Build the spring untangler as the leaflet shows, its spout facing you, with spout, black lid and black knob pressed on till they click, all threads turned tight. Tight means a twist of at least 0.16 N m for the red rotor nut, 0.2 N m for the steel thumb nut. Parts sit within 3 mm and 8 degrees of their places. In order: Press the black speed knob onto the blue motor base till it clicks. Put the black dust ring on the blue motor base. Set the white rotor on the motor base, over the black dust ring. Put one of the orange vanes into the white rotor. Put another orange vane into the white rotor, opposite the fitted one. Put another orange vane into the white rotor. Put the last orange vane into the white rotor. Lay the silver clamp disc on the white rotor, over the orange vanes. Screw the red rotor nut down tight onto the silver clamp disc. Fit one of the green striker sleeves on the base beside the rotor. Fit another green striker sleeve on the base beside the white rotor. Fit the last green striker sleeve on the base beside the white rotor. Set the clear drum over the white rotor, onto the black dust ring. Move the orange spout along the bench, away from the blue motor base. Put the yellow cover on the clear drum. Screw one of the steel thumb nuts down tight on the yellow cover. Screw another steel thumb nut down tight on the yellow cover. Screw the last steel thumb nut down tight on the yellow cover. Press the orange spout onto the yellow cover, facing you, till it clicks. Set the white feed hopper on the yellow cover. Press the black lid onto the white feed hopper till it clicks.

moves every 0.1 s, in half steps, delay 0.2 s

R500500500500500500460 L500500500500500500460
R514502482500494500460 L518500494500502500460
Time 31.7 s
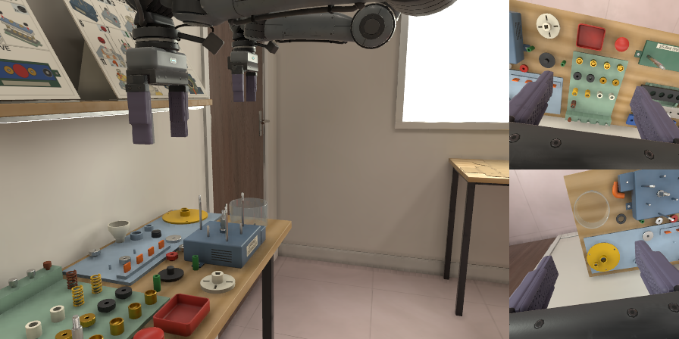C510 R492501525500600500469500405094e570458486 L464514398500600500469500405094e543464354

R537508457500482500460 L546500489500506500460
R562516428500472500500 L580504479500510500500
R575518412500466500460e593528474 L600504474500512500461
R581518404500464500500e601522475 L609500472500514500500
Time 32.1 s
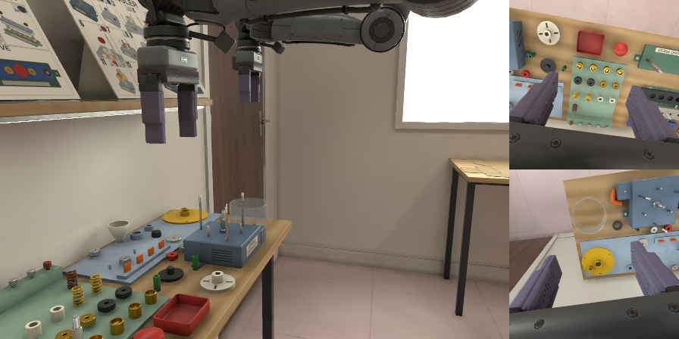C510 R498502519500600500478500402077e575460484 L471514397500600500466500406076e547465352

R584520403498462499500 L611498473500514500500
R584518403498460499500 L611494473500518500500
R582514402500460500500 L608486474499522497500
R582508402500466500500 L607478473499528497500
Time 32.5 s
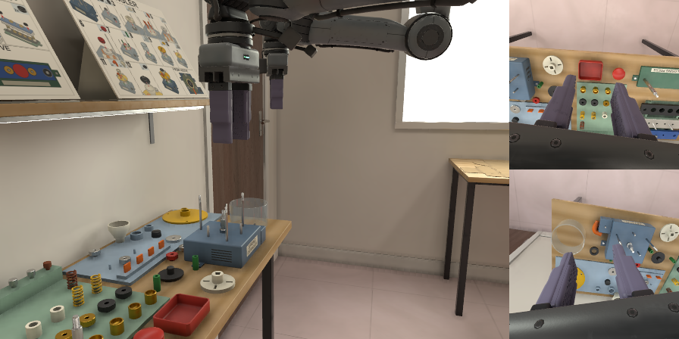C510 R516506497500600500506500400045e597465478 L495514391499600500456500410044e566466339

R582502402498476499500 L606472475500536500500
R582496402499486497500e582474526 L601468475500540500500
R581490404e571468549 L590466477500540500500
R580484407500500500500e558466559 L572470484501532498500
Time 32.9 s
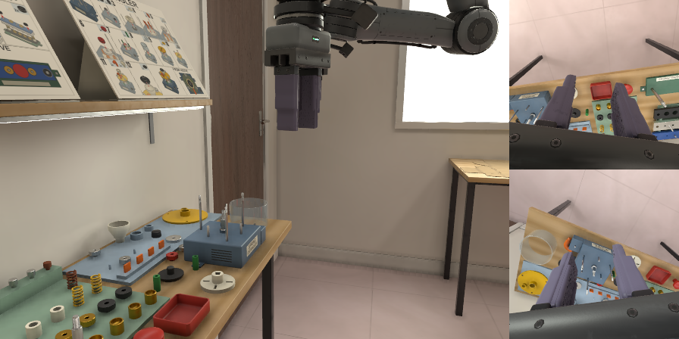C510 R534507475500600500528500404045e619463475 L518508384499600500436499423044e581461323

R577480409e540468564 L551478487501522498500
R561482426e517474557 L529486493500512500500
R543488449e505482541
R523494471e500492520
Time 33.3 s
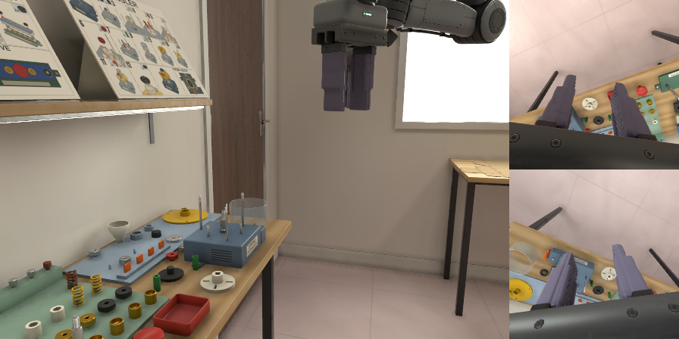C510 R551504455500600501530501405045e631456488 L532503381500600500421500439044e589454311

Re500498504
hold
hold
R500500500
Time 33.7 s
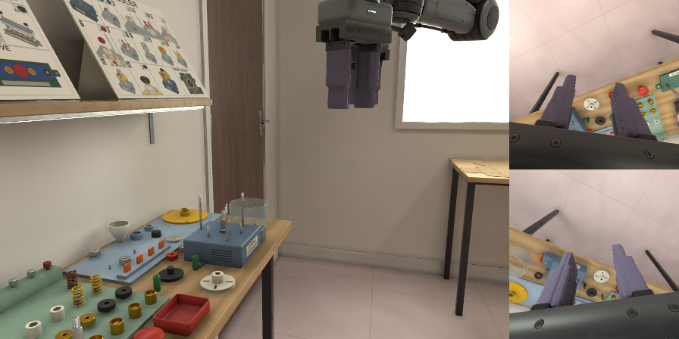C510 R555502450500600500529500404045e632453494 L533502381500600500421500439044e589454309

hold
L500500500500502500500 B501500500
B506498500
B514494500
B524489500
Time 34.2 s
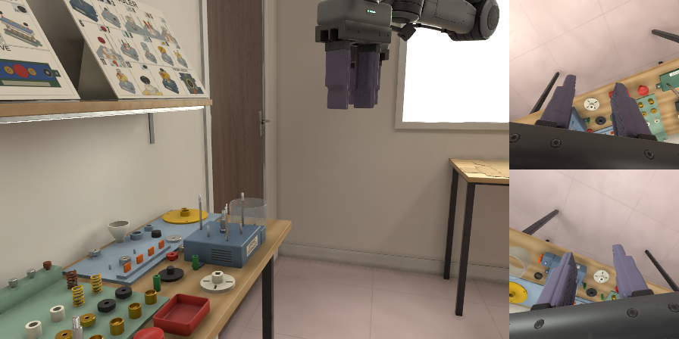C510 R555502450500600500529500404045e632453494 L533502381500600500420500440044e589453309

B534485500
B542481500
B549479500
B554477500
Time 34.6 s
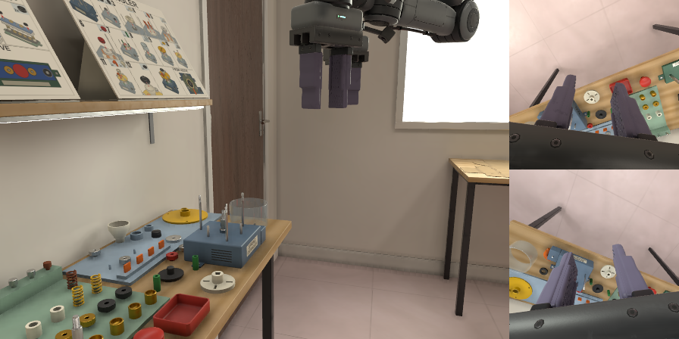C510 R546502458500600500529500404045e624453501 L523502389500600500420500440044e581453316

B557475500
B560474501
B561474501
B560474500
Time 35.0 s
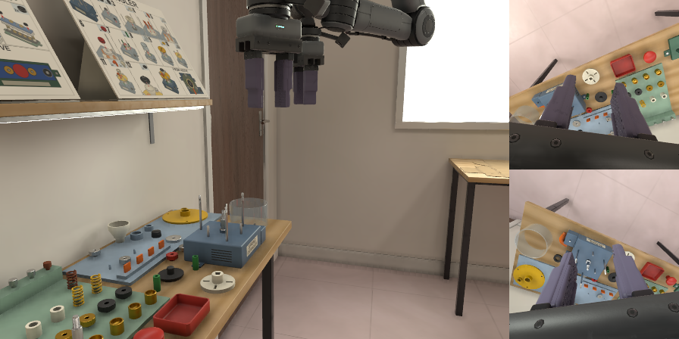C510 R526502476500600500529500404045e605453518 L503502407500600500420500440044e562453333

B557475500
B553477500
B547479500
B541482500
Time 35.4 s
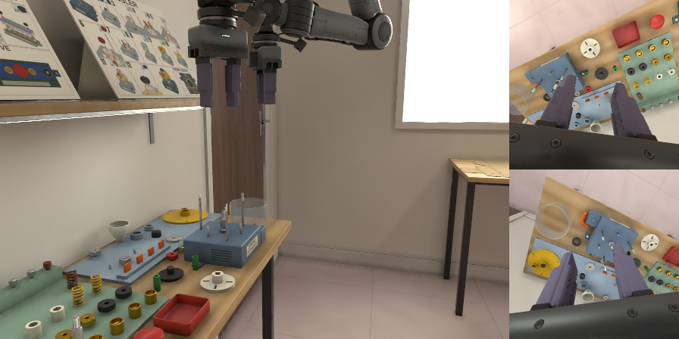C510 R504502495500600500529500404045e583453537 L482502426499600500420500440044e541453352

B533486500
B524490500
B514494500
hold
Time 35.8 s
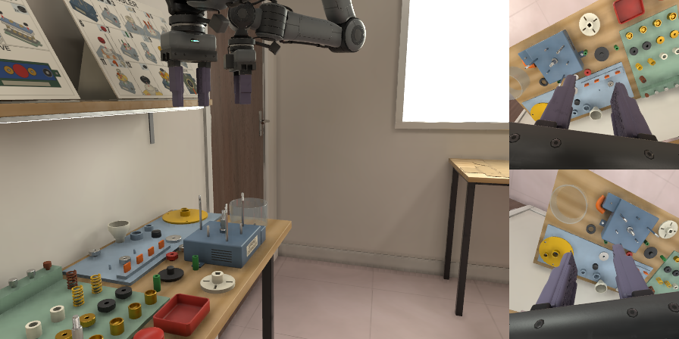C510 R490502507500600500529500404045e568453550 L468502438499600500420500440044e525453366

hold
hold
hold
hold
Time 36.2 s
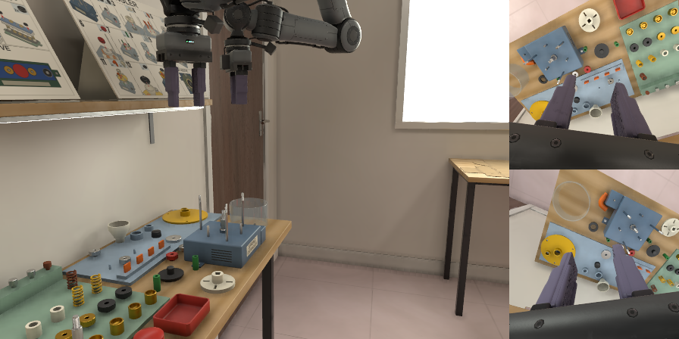C510 R489502508500600500529500404045e565453553 L467502439500600500420500440044e522453368

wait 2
R500506500e500506500 L500506500e500506500
R500516500e500516500 L500516500e500516500
R500528500e500528500 L500528500e500528500
R500536500e500536500 L500536500e500536500
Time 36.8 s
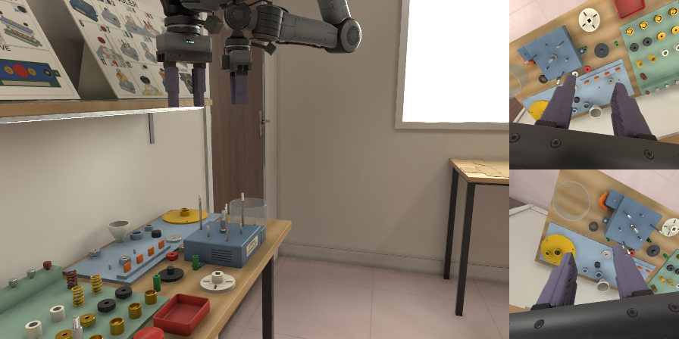C510 R489503508500600500529500404045e565454553 L466503439500600500420500440044e523454368

R500544500e501540498 L500544500e500540500
R500550500e504542495 L500550500e500540500
R500548500e504542495 L500548500e500540500
R500542500e500540500 L500542500e500540500
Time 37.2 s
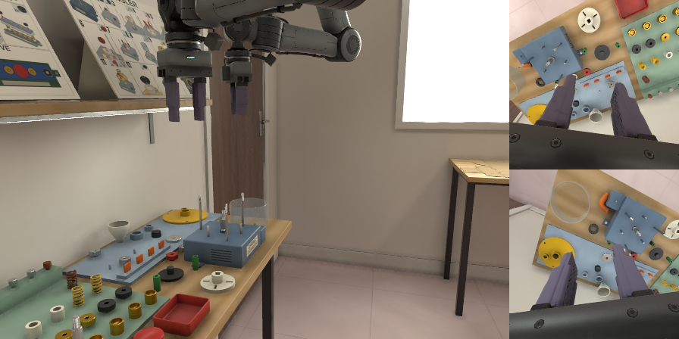C510 R489511508500600500529500404045e565461552 L466511439500600500420500440044e522461368

R500540500e499540502 L500540500e500540500
R500538500e499540502 L500538500e500540500
R502540501e500540500 L500538500e500540500
R500542500e500540500 L500540500e500540500
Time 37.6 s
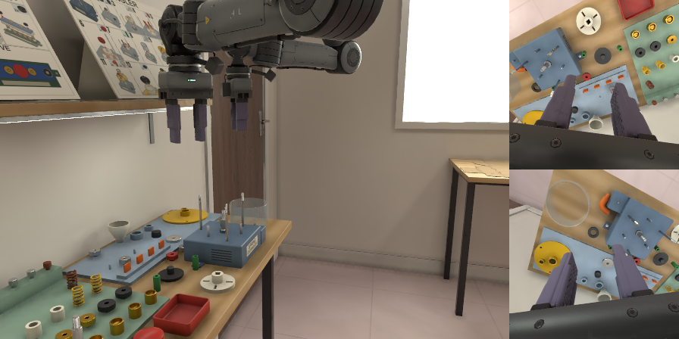C510 R489521508500600500530500404045e565470552 L466521439500600500420500440044e523470368

R500540500e500540500 L500540500e500540500
R500538500e500540500 L500540500e500540500
R500538500e499540502 L500538500e500540500
R500538500e500540500 L500538500e500540500
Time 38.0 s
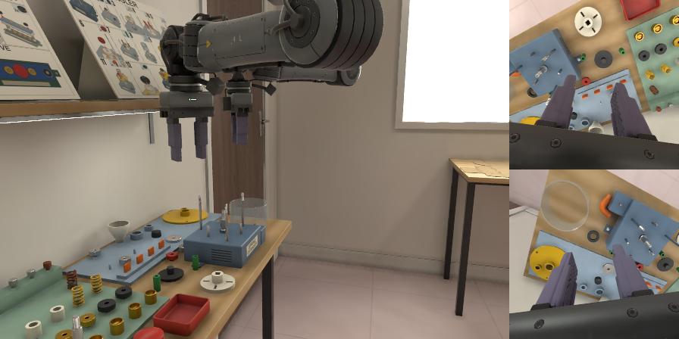C510 R489530508500600500529500404045e565479552 L466530439500600500420500440044e523479368

R500538500e500540500 L500540500e500540500
R500540500e500540500 L500540500e500540500
R500542500e500540500 L500540500e500540500
R500540500e500540500 L500538500e500540500
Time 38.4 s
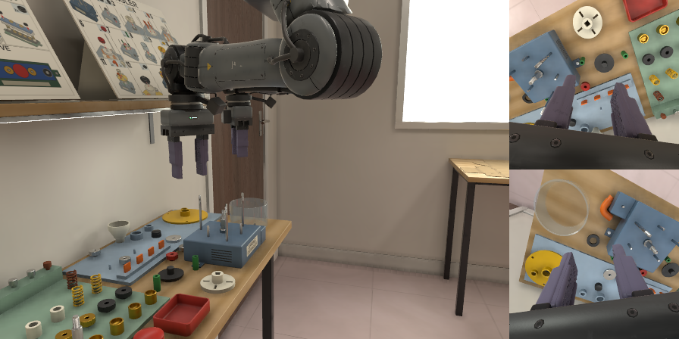C510 R489538508500600500529500404045e565488552 L466538439500600500420500440044e523488368

R500540500e500540500 L500540500e500542500
R500540500e500540500 L500540500e500542500
R500536500e499540502 L500538500e500542500
R500528500e495540507 L500528500e499542502
